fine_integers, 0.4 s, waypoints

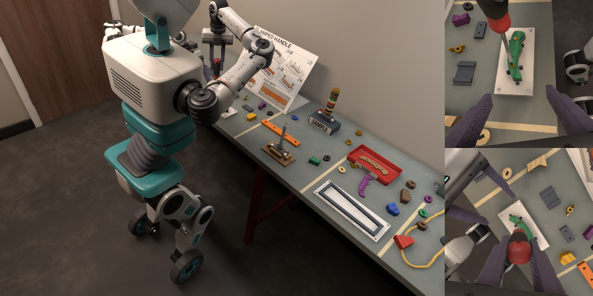R 425 85 209, 0 0 -100, 68 -73 0, 33. L 412 161 70, 6 -57 -82, -99 -10 0, 90. Base. Camera -446 -780 889, 53 49 -70, 71 -71 5
42541,8475,20867,-29258,-11439,31,3269,41179,16099,7023,19780,-17822,6215,9013,0,0,0

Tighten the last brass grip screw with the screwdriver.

42546,8485,20688,-29246,-11488,15,0,41175,16094,7025,19779,-17820,6209,9013,-1,-3,4
